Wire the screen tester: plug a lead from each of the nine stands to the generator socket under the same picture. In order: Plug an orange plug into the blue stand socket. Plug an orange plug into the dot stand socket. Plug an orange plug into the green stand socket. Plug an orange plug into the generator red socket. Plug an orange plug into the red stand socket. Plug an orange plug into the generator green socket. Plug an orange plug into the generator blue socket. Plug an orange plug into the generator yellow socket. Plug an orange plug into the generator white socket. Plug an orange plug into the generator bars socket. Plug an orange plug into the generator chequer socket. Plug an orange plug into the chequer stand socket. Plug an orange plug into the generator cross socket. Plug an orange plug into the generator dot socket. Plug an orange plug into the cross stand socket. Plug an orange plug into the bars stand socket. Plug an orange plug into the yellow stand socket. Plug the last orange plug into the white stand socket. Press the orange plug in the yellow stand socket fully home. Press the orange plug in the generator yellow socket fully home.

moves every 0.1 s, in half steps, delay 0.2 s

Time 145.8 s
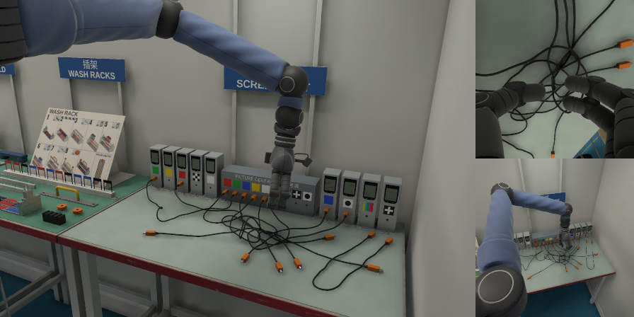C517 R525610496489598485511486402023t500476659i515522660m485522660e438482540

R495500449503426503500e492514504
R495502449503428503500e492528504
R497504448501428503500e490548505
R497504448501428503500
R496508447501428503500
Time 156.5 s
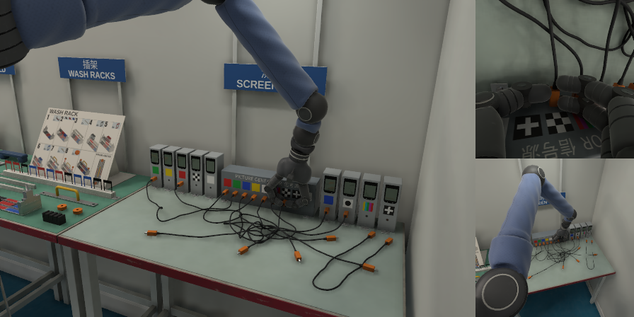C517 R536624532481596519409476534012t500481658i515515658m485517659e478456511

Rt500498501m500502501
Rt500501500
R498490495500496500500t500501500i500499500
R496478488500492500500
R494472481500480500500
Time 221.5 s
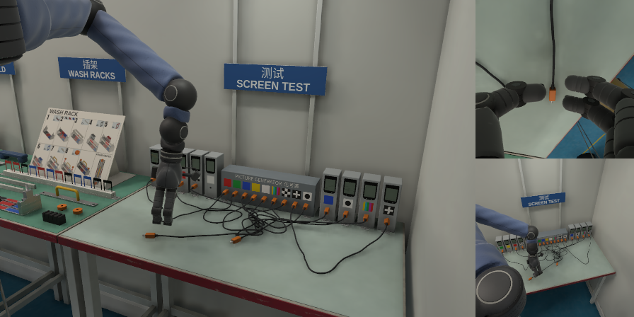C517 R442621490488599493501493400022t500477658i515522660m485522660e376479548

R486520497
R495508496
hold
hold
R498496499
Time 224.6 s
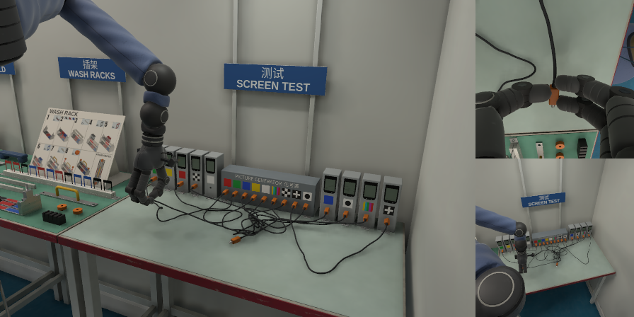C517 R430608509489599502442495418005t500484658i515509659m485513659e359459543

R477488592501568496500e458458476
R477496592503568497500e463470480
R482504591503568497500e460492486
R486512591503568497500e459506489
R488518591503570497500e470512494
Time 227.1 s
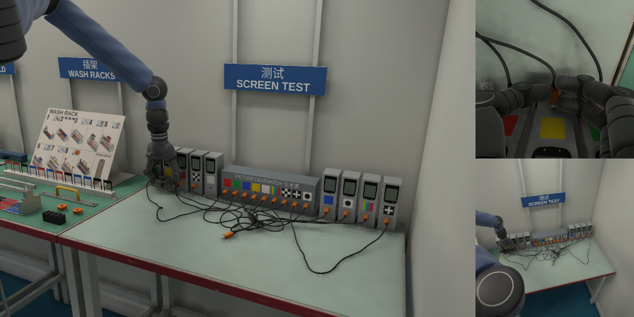C517 R429624575503600508407500538004t500484658i515509659m485513659e350463541

R505496510
R506496513
R507496515
R507496515
R507496515
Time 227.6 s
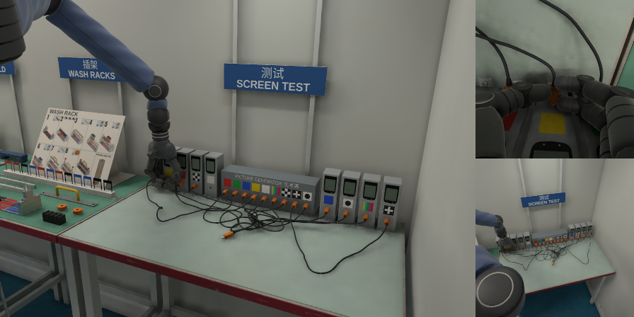C517 R429624577503600508407500538004t500484658i515509659m485513659e351464541

hold
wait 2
R507496515
R507496517500502500500
R508494518
hold
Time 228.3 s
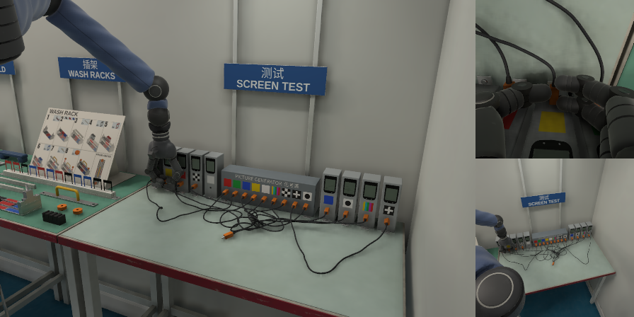C517 R429624577503600509407500536004t500484658i515509659m485513659e351464542

hold
hold
hold
R508494520
R509494522
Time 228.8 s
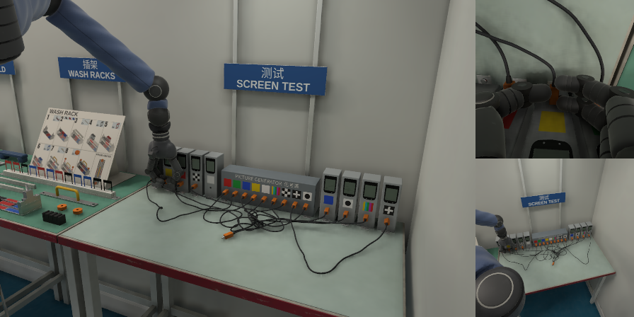C517 R429624577503600509407500536004t500484658i515509659m485513659e351464542

hold
R508494520
R505494510
R500494500
R497496497
R496496494
hold
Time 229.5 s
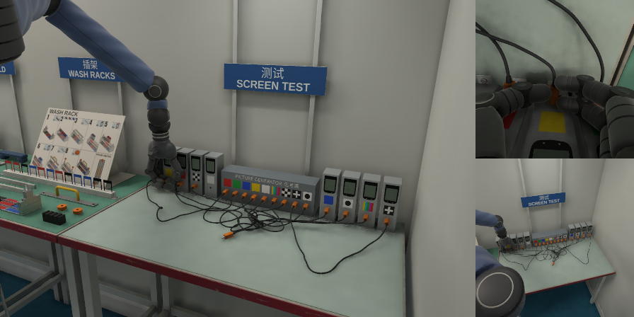C517 R429624577504600509407500536004t500484658i515509659m485513659e350464541

hold
Rt500517490i500488494m500486493
R498496495t500508495i500498498m500495497
Rt500497499i500509501m500505500
Rt500493500i500513501m500508500
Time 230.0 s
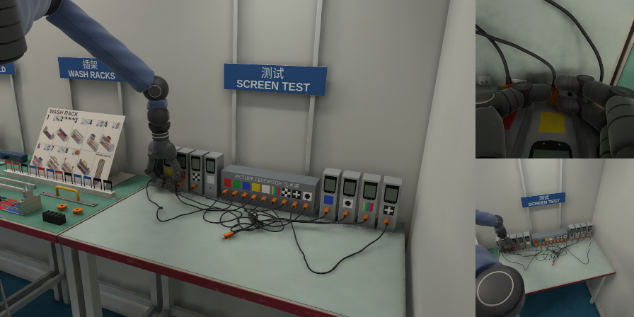C517 R429624577503600509407500537005t500484658i515509659m485513660e350464541

Rt500492500i500513501m500508500
Rt500494501i500507501m500507501
Rt500498501m500504501
Ri500500501
R498490493i500499500
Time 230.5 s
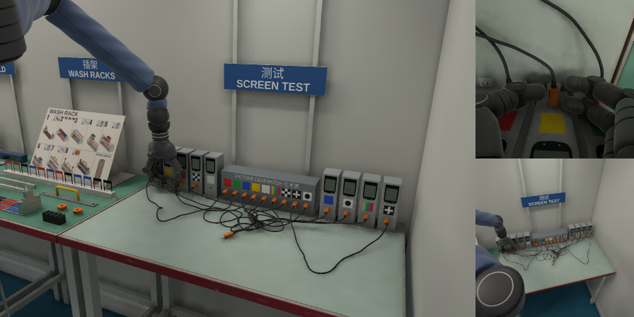C517 R429624576503600508407500538022t500477658i515522660m485521659e350464541

R500476483
R505464468500486500500m500500501
R513458452500464500500m500499500
R524462439499446502500e520490503
R537466428499434502500
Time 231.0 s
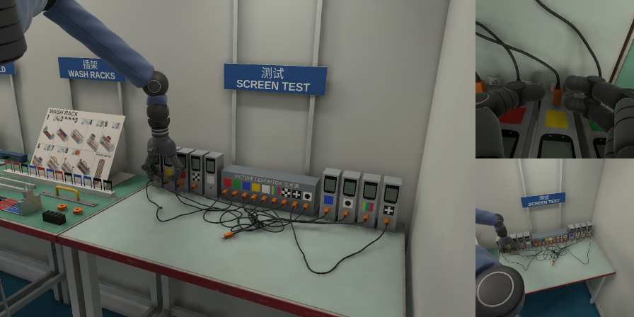C517 R431617570503600509403500526023t500476659i515522660m485523661e349460540

R545472423501428503500
R547478421501426503500
R547482421499426502500
R550486420499424502500e563520519
R551490418499424502500e568522518
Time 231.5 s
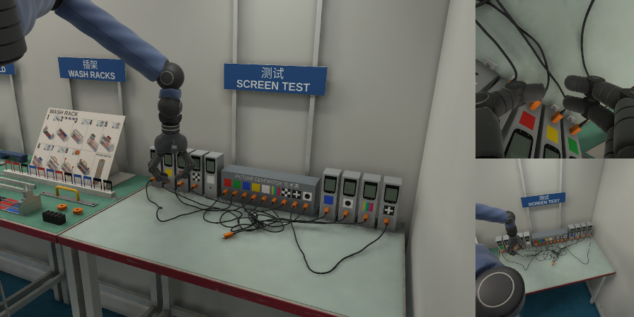C517 R442611550495600509408499461023t500476659i515521660m485522660e359461543

R552492421499426502500e569528516
R554494422499426502500e567534516
R554498422499426502500e560538515
R551500423497426501500e557540512
R551502423497426501500e561544509
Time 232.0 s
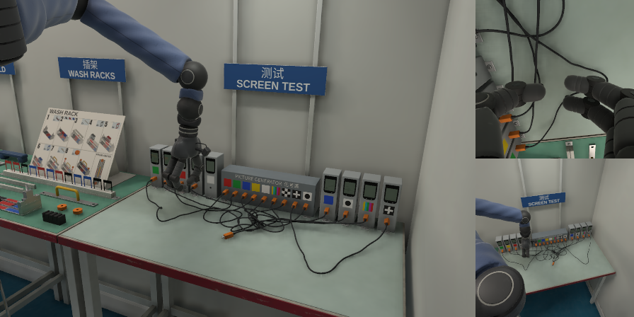C517 R457610529490599503455498411023t500476659i515521660m485522660e376468547

R553504424499426502500e556548510
R551508423499426502500e552554508
R553512424498426499500e552558504
R552516425498426499500e548556502
R552520427500438500500e568522499
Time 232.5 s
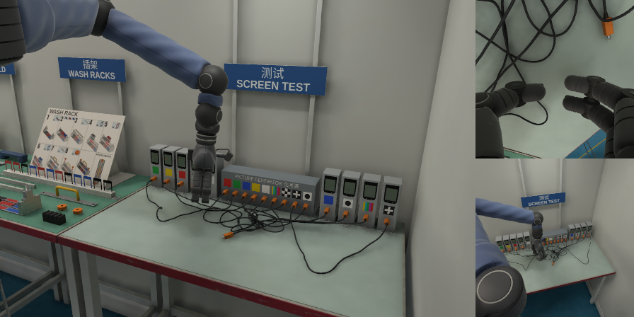C517 R472612508490599494523497403023t500476659i515521660m485522660e390480549

R549524430500458500500e580510495
R544530437500478500500
R534538446498492499500
R524534464
R511530481
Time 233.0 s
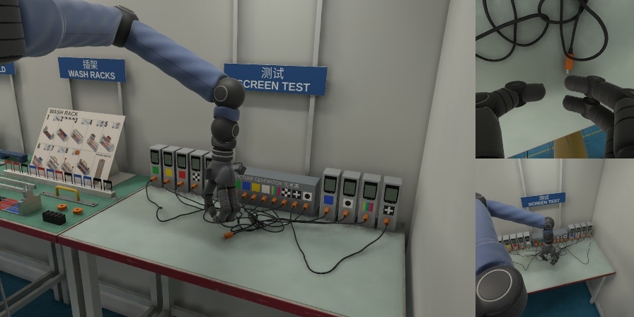C517 R485621491492599491555497416023t500476659i515521660m485522660e408488548

R503520491
R499508496
hold
hold
hold
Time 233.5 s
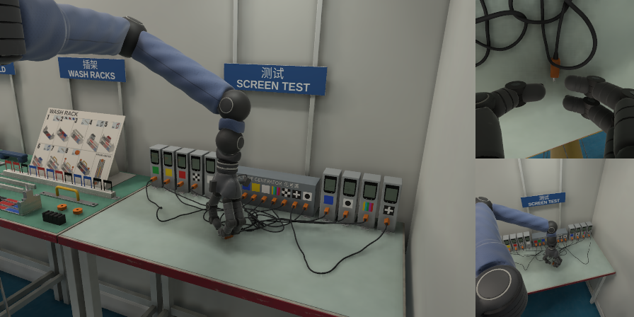C517 R487626489492599491555496416023t500476659i515521660m485522660e411493547

R500510500
R505524504
R516526510
R526520516500502500500
R526510516
R519500511
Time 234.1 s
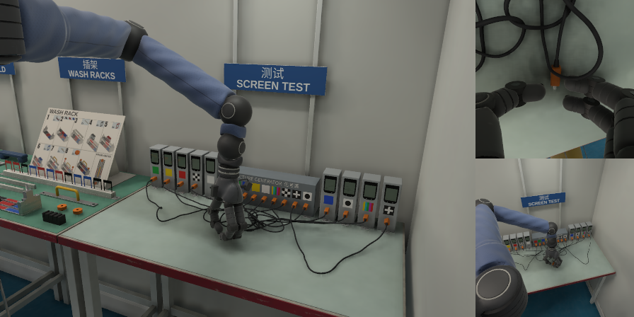C517 R489631491492599490555496416023t500476659i515521660m485522660e413497547

R509496505
R502496501
hold
hold
R499498497500502500500t500505500i500495500m500495500
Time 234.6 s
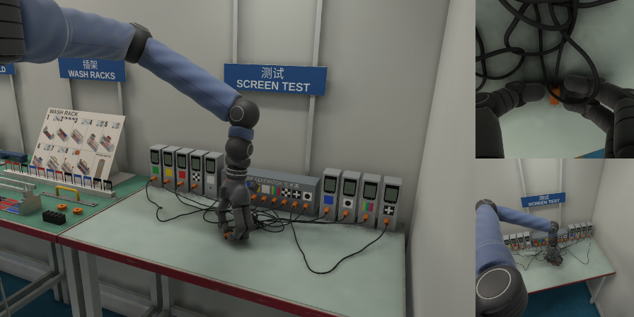C517 R493632493492599490554496416023t500476659i515521660m485522660e415497546

R499498497498502499500
R498498499496502499500t500505500i500495500m500495500
R498498499496502499500t500504500i500495500m500495500
Ri500495500m500495500
R499498497499500497500t500504500i500495500m500495500
Rt500499499i500495500m500500499
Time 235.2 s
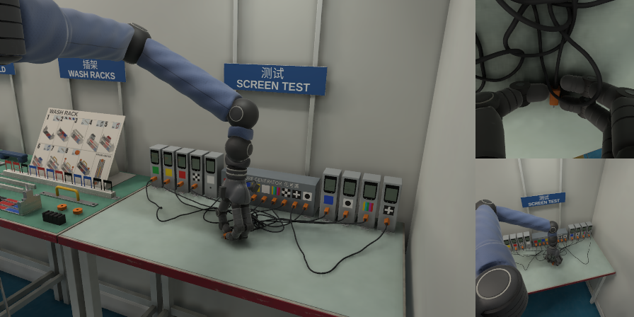C517 R493632493492599488552494415010t500483659i515515660m485516660e414497547

Rt500500499i500499500m500499499
Rt500508495i500494496m500492496
Rt500516491i500489493m500487493
Rt500520488i500485491m500483491
hold
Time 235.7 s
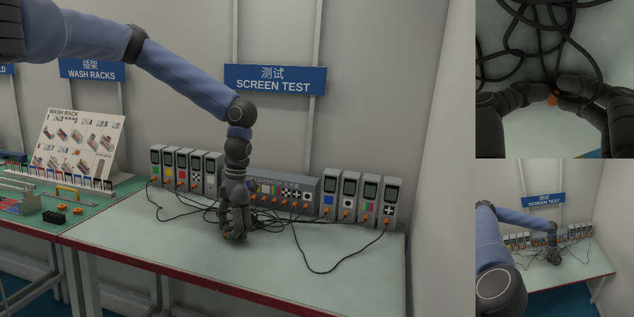C517 R493633493493599488552493415006t500484658i515511660m485514660e413498547

hold
hold
R499498497
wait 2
R486494491
R474490484
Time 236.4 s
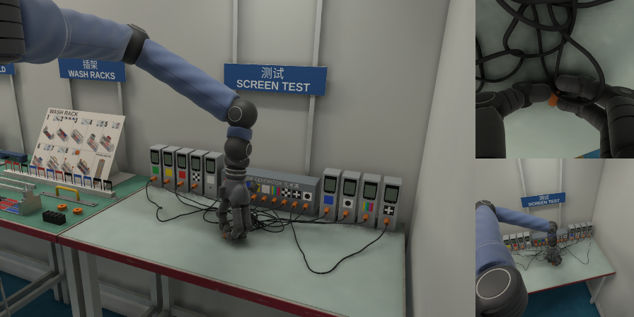C517 R493633493493599488552493415005t500485658i515511659m485513660e413498547

R463488478
R460488475e484494503
R465488479
R476488485
R486490491499500502500
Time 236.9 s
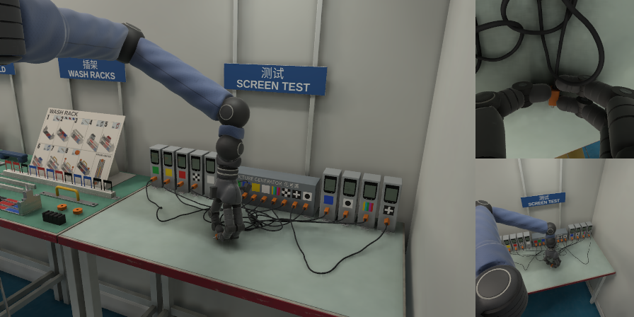C517 R485631489494599488552493415005t500485659i515511659m485513660e408496548

hold
hold
hold
R496482499
R496464501500502500500
